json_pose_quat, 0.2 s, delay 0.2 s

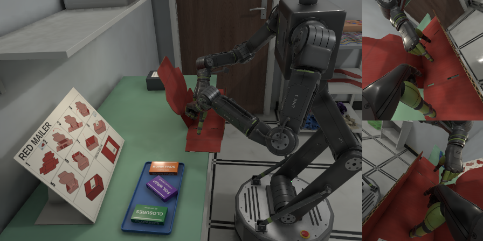R 404 -34 834, 1 1 -100, 7 100 1, 69, tips 15 -11 123, 15 102 125, 6 44 74, -10 40 66, -22 39 60. L 437 116 853, 27 1 -96, -30 95 -7, 67, tips 15 12 123, 16 -96 126, 6 -44 74, -10 -40 66, -22 -39 60. Base. Camera 308 1133 1517, 16 -83 -53, -99 -13 -8
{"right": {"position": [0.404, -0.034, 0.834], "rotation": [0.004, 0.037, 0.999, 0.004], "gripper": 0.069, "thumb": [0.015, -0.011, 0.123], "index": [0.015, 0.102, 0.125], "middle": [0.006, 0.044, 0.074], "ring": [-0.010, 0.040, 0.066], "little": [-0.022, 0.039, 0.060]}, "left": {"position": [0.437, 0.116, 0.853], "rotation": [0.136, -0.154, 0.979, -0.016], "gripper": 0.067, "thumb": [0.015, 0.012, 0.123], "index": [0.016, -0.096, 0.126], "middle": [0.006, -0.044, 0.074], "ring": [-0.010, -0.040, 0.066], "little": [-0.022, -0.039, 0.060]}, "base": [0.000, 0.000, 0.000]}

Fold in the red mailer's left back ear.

{"right": {"position": [0.402, -0.036, 0.825], "rotation": [0.000, 0.036, 0.999, -0.009], "gripper": 0.054, "thumb": [0.016, -0.009, 0.123], "index": [0.017, 0.091, 0.127], "little": [-0.021, 0.039, 0.060]}, "left": {"position": [0.397, 0.157, 0.852], "rotation": [0.037, -0.140, 0.989, -0.038], "gripper": 0.069, "thumb": [0.016, 0.013, 0.123], "index": [0.015, -0.100, 0.125], "middle": [0.006, -0.043, 0.075], "little": [-0.021, -0.039, 0.060]}}
